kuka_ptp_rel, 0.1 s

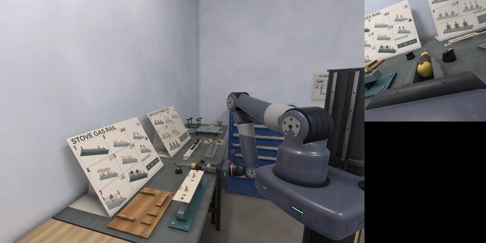R joints 94 88 109 128 98 -14, 208 -384 20, 73 -68 -5, -68 -73 0, 32. Torso joints 546. Base. Camera 631 390 438, -36 -91 -20, -93 37 -2

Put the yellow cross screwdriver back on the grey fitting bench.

GRIP(47.4)
